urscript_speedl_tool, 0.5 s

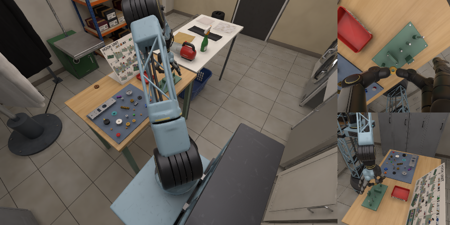R -23 745 928, -1 100 -1, 99 1 10, 12, tips 0 -20 158, 30 106 171, 0 15 160, -30 106 171. Base. Camera 863, 0 81 59, 100 0 0

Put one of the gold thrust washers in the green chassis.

speedl(in_tool([0.052, 0.051, 0.112, 0.01, 0.00, 0.29]), a=5)
rq_move(255)
set_thumb([0.000, 0.000, 0.000])
set_index([0.000, 0.000, 0.000])
set_middle([0.000, 0.000, 0.000])
set_ring([0.000, 0.000, 0.000])
set_base([0.000, 0.000, 0.000])
